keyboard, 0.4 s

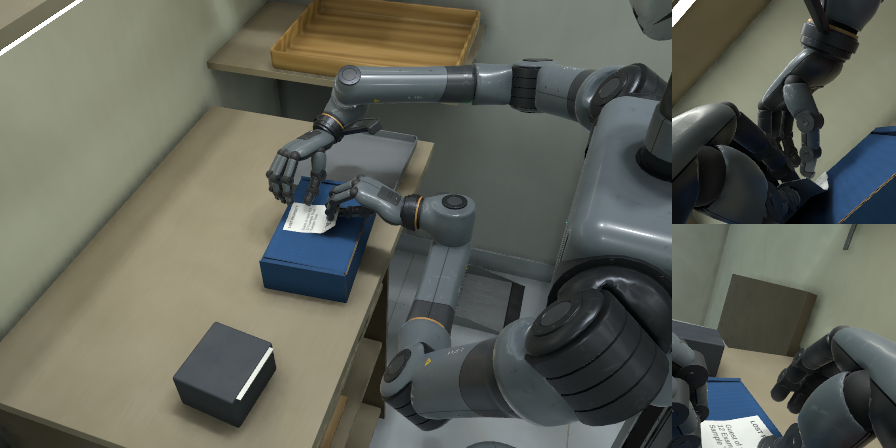R -105 765 892, -19 80 -57, -75 -49 -44, 30, tips 17 23 124, 26 70 125, 6 70 125, -15 71 121. L -26 778 866, -74 65 19, 59 76 -29, 0, tips 17 -44 122, 24 -56 124, 6 -56 124, -13 -53 120. Base. Camera 880, -3 68 73, 100 4 0

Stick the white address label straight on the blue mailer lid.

R> a1 x1
